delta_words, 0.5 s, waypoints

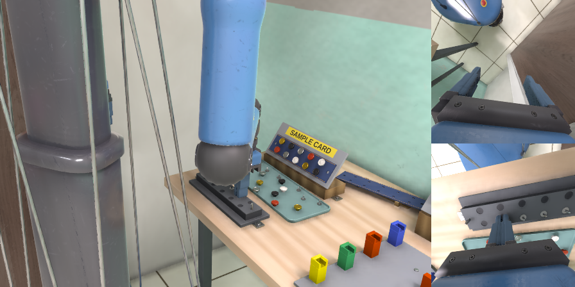R 76 575 1005, 0 100 0, -53 0 85, 3. L -360 480 1268, 1 100 0, -90 0 44, 94. Base. Camera 617, 1 40 92, 100 -2 0

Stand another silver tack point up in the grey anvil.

R right 1 down 1 away 1 tipaway 0 open 11 L right 0 B500500500
